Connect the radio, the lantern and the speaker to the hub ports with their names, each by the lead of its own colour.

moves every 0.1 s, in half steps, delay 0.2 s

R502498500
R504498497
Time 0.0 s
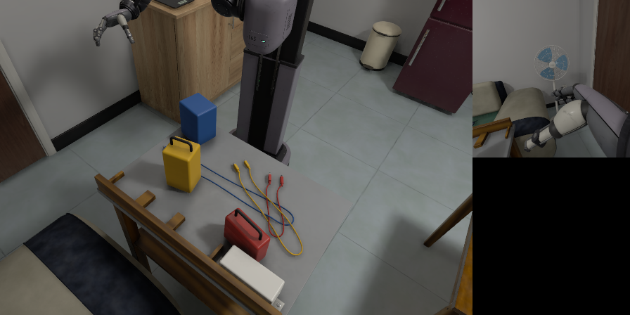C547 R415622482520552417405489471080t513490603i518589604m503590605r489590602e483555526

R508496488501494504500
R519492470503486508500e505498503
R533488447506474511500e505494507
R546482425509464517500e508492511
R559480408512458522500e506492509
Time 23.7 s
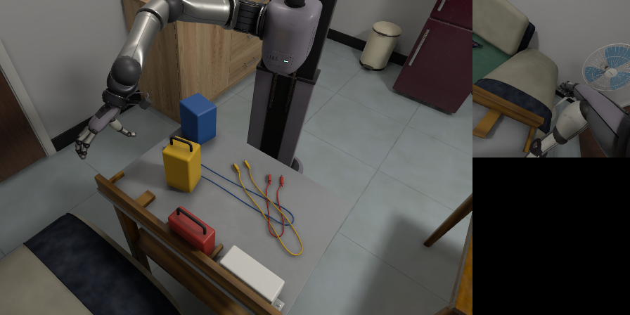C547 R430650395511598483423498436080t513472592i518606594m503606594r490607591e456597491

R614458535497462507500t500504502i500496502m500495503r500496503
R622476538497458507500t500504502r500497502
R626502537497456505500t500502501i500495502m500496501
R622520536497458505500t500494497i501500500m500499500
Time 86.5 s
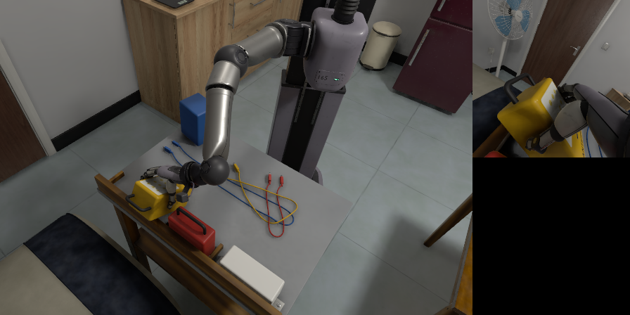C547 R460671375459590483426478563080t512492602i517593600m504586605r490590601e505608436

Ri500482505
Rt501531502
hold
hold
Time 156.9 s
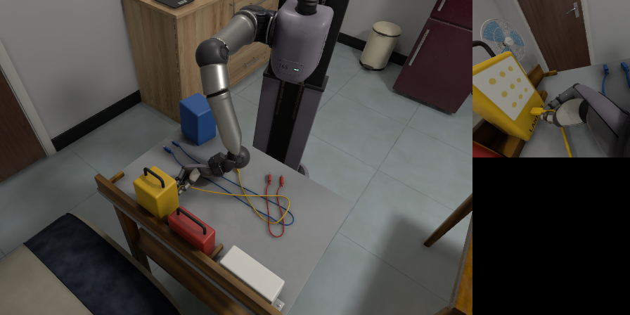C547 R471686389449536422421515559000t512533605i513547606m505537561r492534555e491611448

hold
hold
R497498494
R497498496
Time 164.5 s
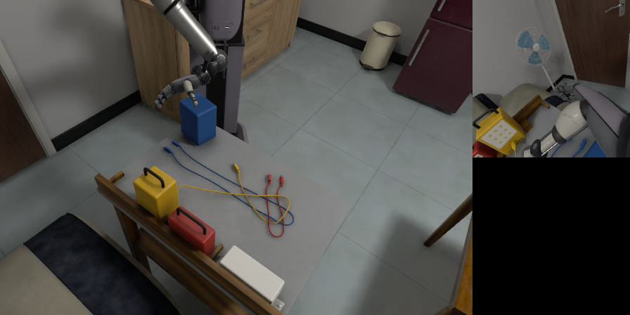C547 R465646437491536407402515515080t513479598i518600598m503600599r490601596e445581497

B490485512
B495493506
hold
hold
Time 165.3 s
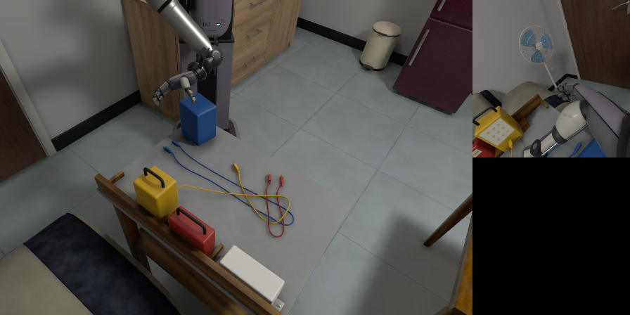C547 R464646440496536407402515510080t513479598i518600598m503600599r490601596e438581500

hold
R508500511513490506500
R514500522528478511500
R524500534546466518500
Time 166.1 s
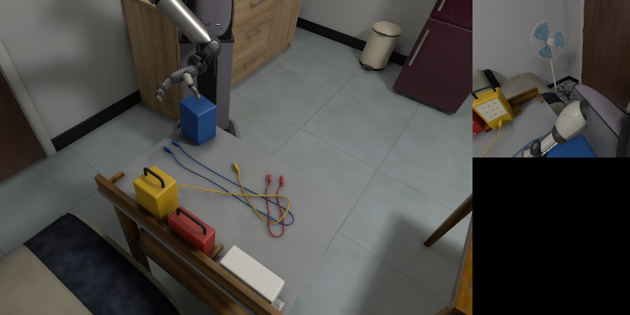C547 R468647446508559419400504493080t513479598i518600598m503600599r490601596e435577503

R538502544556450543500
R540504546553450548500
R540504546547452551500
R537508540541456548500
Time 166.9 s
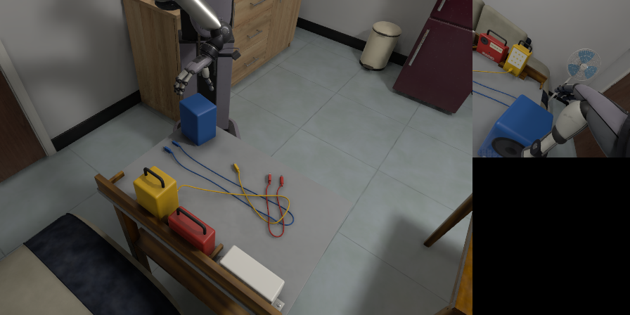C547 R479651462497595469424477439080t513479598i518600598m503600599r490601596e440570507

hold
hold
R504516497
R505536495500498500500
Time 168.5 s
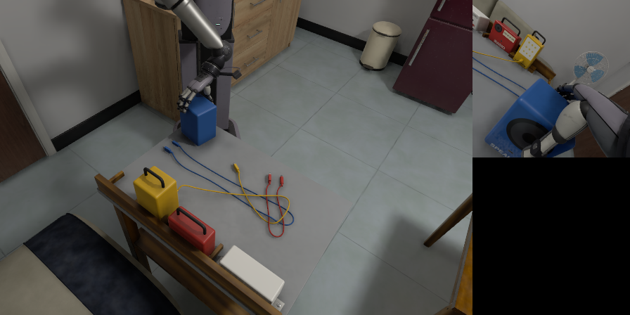C547 R480665459495596471428476435080t513479598i518600598m503600599r490600596e447578502

Ri500498501m500495503r500495503
Ri500498500m500495503r500495503
Rt500501500m500495502r500499500
Rt500503501m500495501r500500499
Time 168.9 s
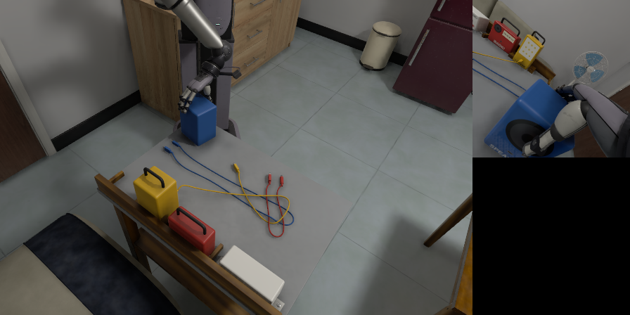C547 R480665459495596471428476435080t513484601i518597600m503594603r490595600e447578502

Rt500505503m500495501
Rt500504502i500501500m500501500
Rr500501500
Rt500514503i500492503m500495501r500499500
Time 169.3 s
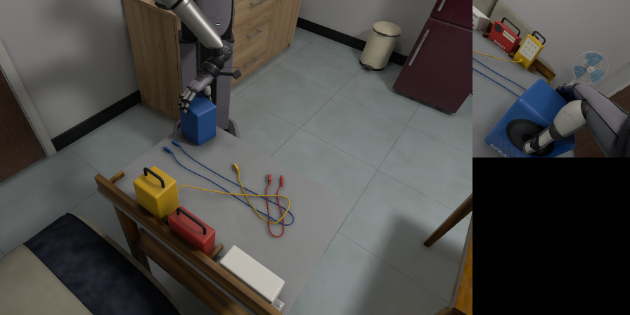C547 R480665459495596471428476435080t512487602i518596600m504590605r490595599e447578502

Rt501529503i499482505m500488501r500496501
Rt501538500i499475505m500484501r500493502
Ri499478505m500485501
hold
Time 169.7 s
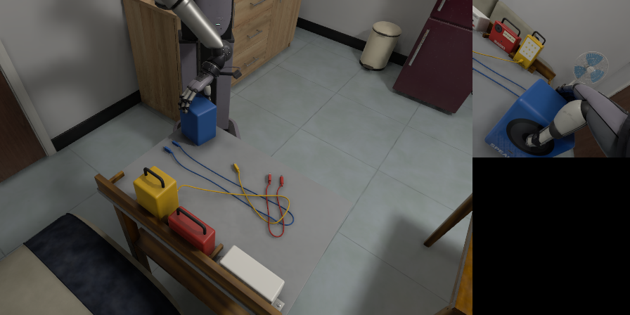C547 R480665459495596471428476435080t513494604i518593601m503589605r490594599e447578502

hold
hold
hold
hold
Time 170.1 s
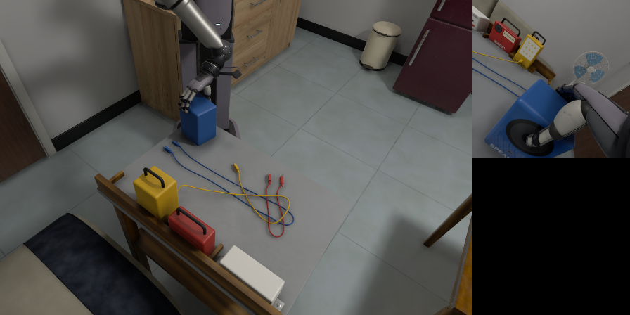C547 R480665459495596471428476435080t513494604i517592601m503588605r490592599e447578502

hold
hold
hold
hold
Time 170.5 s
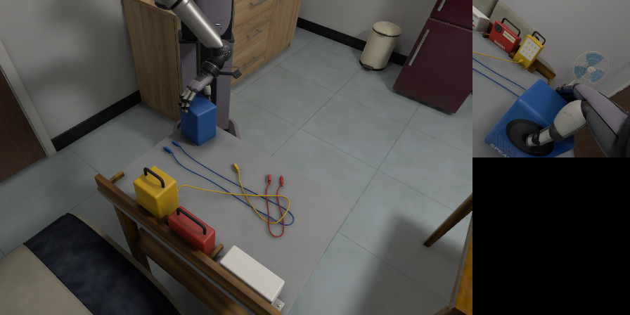C547 R480665459495596471428477435080t513494604i517592601m503588605r490592600e447578502

hold
R502498502
R502492502
R502482502
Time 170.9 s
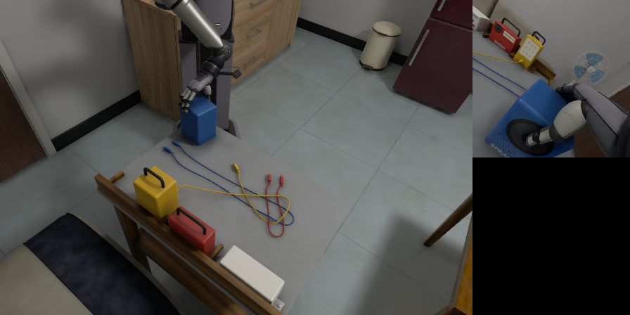C547 R480665459495596471428477435080t513494604i517592601m503588605r490592599e446578502

R502470502
R500460502
R500458502t499534499i500481504m501485501
R501460504
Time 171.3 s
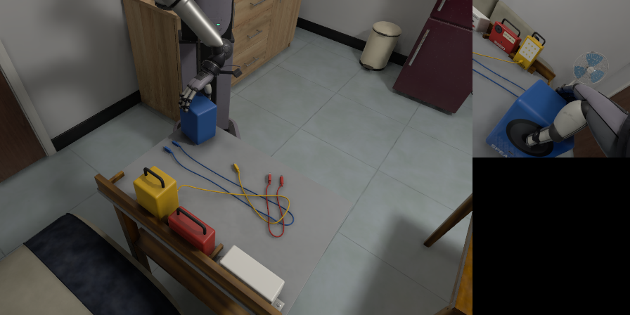C547 R480663459495596472428477435080t513494604i517592601m503588605r489592600e446577502

hold
hold
hold
hold
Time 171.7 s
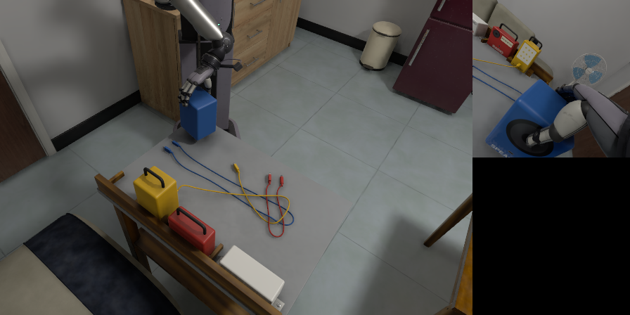C547 R480658459495596471428477435080t513494604i517592601m503588605r489592600e444574504

R484492480500498500500
R468490457498494500500
R449486430498492500500
R439486415498490500500
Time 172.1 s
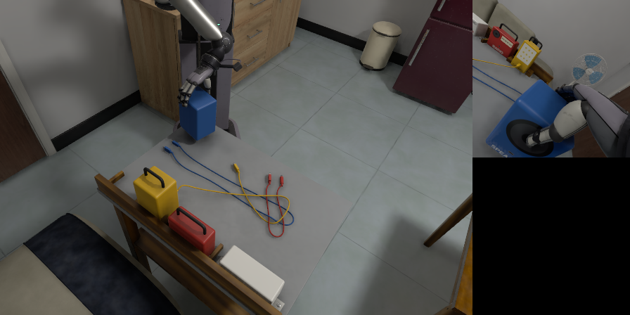C547 R479658458495596472428477434080t512494604i517592601m503588605r489592600e444574504

R431484406498490500500
R428484403498488498500
R428484401498488498500
R428484399498488498500e450528494
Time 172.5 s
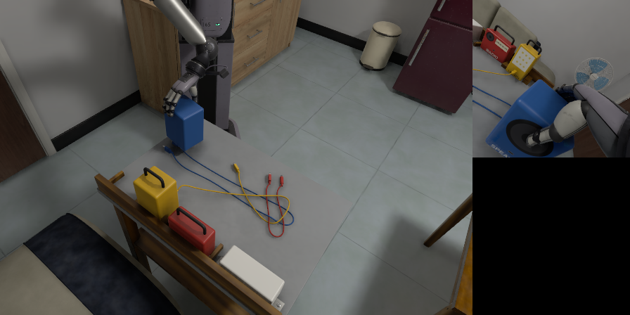C547 R469657443497596471432476431080t512494604i517592601m503588605r490592600e436575504

R428484399498488500500
R430484401498488500500
R430484403498488500500i500482504r500496502
R433488408498490500500
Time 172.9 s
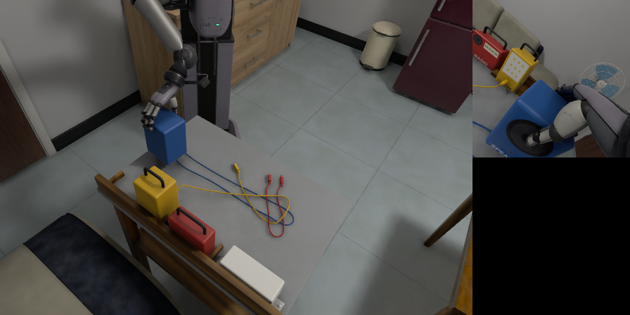C547 R457655425499596471437477426080t512494604i517592601m503588605r490592600e428579503

R439492415t499533500r500495502
R446498424498496498500
R451502431
R457504439
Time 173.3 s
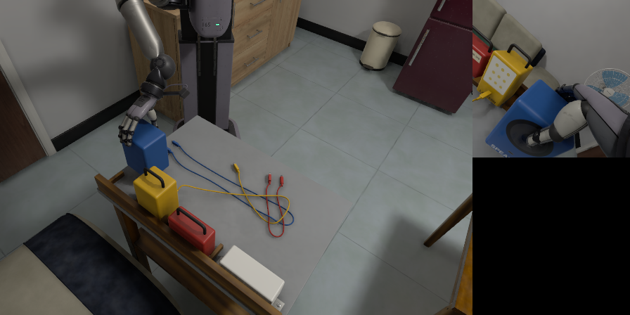C547 R445655409501596471441477423080t512494604i518592601m503588605r489592600e425585501

R464504445
R472502456
R483498473
hold
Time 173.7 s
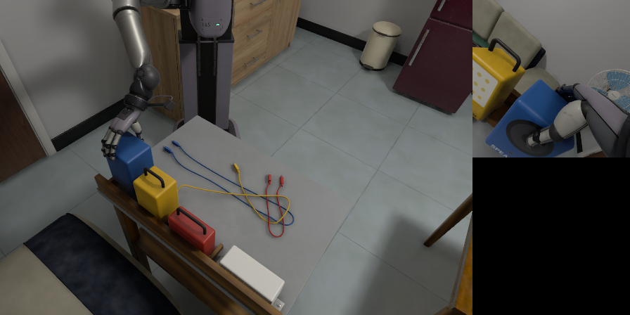C547 R437657398502596471441477423080t512494604i518592601m503588605r489592600e426593497

hold
hold
hold
hold
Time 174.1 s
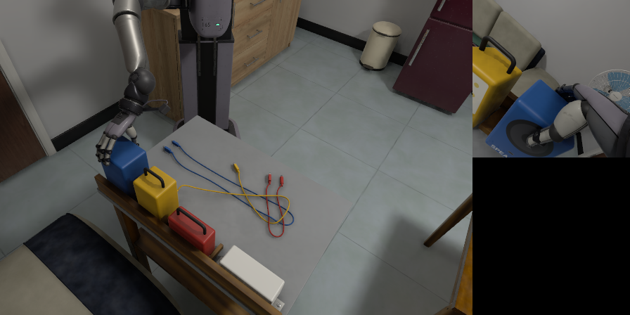C547 R435658396502595470441477423080t512494604i518592601m503588605r489592600e427596496

hold
hold
R505490505
hold
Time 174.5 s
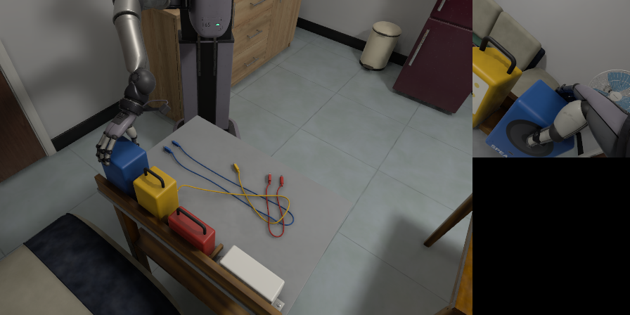C547 R435658396502595470441477423080t512494604i518592601m503588605r489592600e427596496

hold
hold
hold
R499498506498498502500
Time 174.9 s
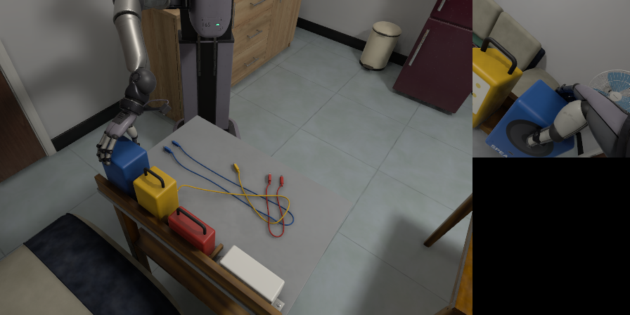C547 R436658396502595470441477423080t512494604i518592601m503588605r489592600e427596496

R495506507
R495518507
R497522507
R501518506
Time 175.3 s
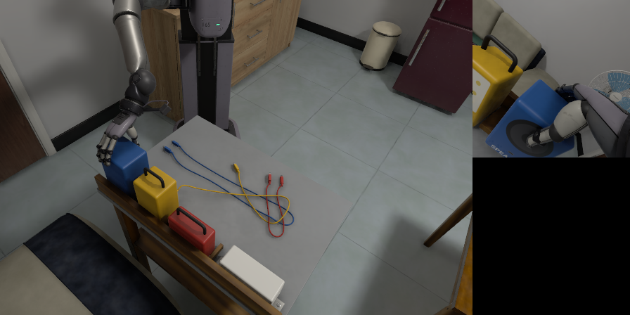C547 R435659396501595470442476422080t512494604i518592601m503588605r489592600e427596496

hold
hold
Rt499532500i500483504m501484501r500494502
hold
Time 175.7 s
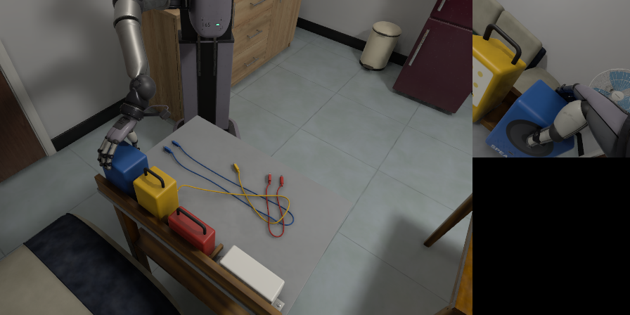C547 R435663396501595470442476422080t512494604i518592601m503588605r489592600e427598496

hold
R501496504
R501500504
R500504502
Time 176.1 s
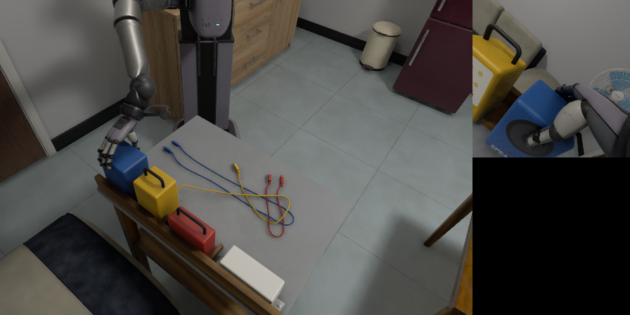C547 R435663396501595470442476422080t512494604i518591601m503588605r489592600e427598496

R500504500
R497500496
R497494496
R498492498
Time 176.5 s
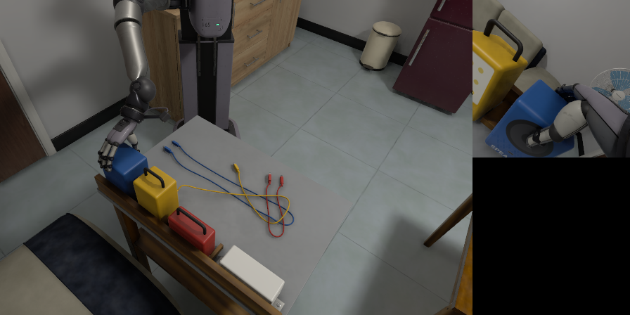C547 R435665396501595470442476422080t512494604i518591601m503588605r489592600e427599495

hold
hold
hold
R498498500t499516502i500492502m501493501r500497501
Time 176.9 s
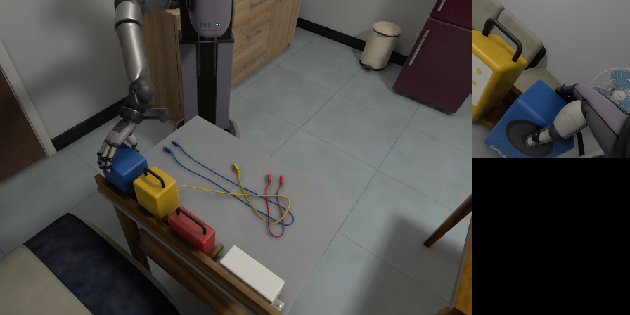C547 R435665395501595470442476422080t513493604i518591602m503587605r489591600e428600495

Rt500501500i500500501m500500501r500500501
Rt500499500i500502499m500502500r500502499
Rt500498500i500502498m500503499r500503498
Rt500498499i500503497m500504498r500504497
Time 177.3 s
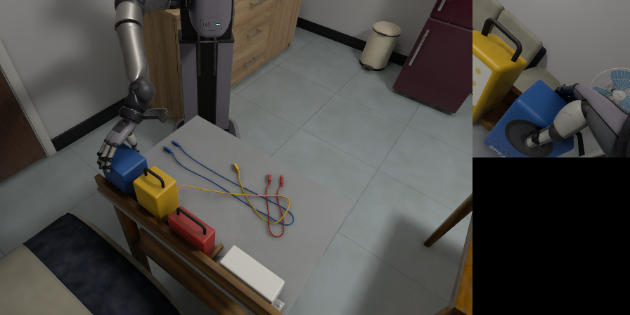C547 R434665395501595470442476422080t513491603i517593601m503588606r489592601e428601495

Rt500495498i500510494m500508495r500509495
Rt500488493i500511493m500509494r500509495
Rt499488493i500507497r500505497
Rt499491493i500501500m500504498r500499501
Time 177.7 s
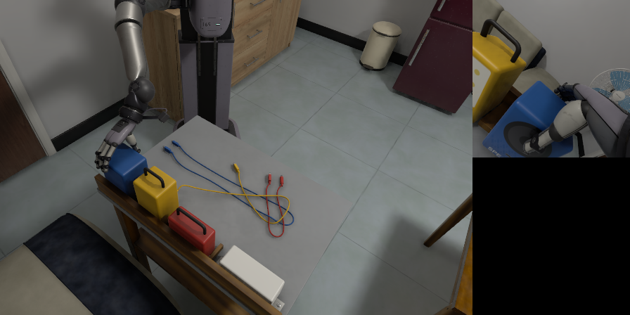C547 R434664395501595469442476422080t513485601i518599597m503595602r489599596e428601495

Rt499496496i500497503
Rt500502501i500496503r500499501
Rt500504503
Rt503504502
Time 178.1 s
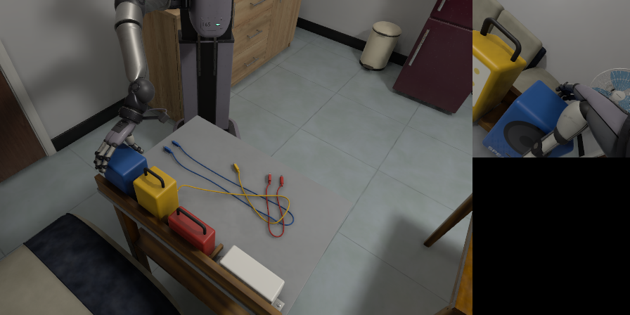C547 R434665395501595469442476422080t512474594i518602596m503600599r489600596e428601495

Rt502503501
Rt501502501
hold
Rt499500501
Rt499500500
Rt499500500
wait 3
R503490504
R502476510
R500458514
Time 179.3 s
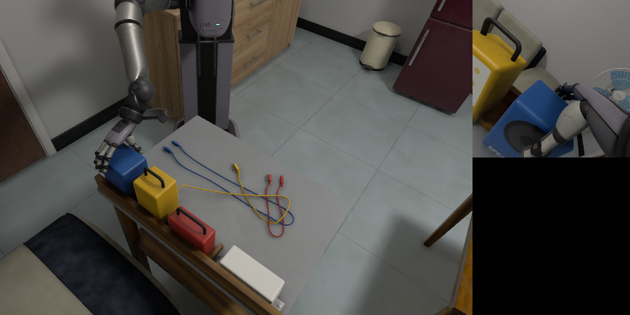C547 R434665395501595470442476422080t513479597i518600598m503600599r489601596e428601495

R501440518
R501426520
R502414522
R501410520
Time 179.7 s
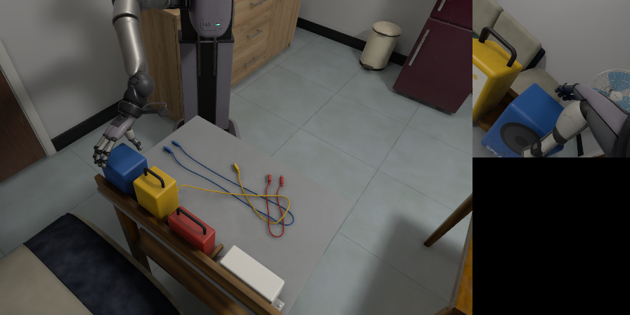C547 R434659397501595469442476422080t513479597i518600598m503600599r489601596e426596496

R501414518
R500432514
R501460508
R503482504
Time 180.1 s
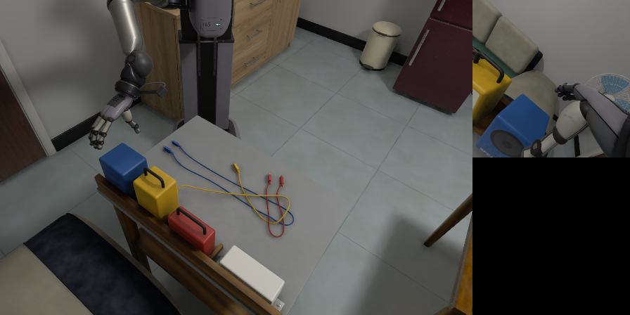C547 R434645400501595469442476422080t513479597i518600598m503600599r489601596e423588500

hold
hold
hold
hold
